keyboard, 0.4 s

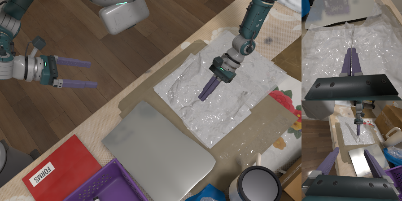R -256 644 402, 78 59 19, 37 -19 -91, 80. L 92 874 420, -57 67 -47, -63 0 77, 2. Camera 1658, -10 90 43, 99 11 0

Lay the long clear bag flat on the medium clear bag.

L> f1 k1 j1 z19
